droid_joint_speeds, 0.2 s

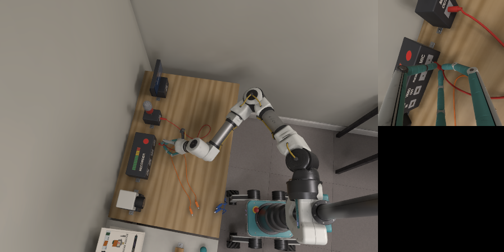R joints 54 63 -76 116 20 -70 -96, 665 -358 49, 66 -22 -72, -69 22 -69, 11, tips 0 -18 200, 8 4 200, -7 4 200. Torso joints 314. Camera 454 59 1619, 5 -32 -95, -100 -4 -4

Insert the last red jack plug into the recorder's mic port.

[0.00, 0.01, 0.00, 0.01, 0.00, 0.02, -0.02, 1.00, 0.000, 0.000, 0.000, 0.000, 0.000, 0.000, 0.000, 0.000, 0.000, 0.000]
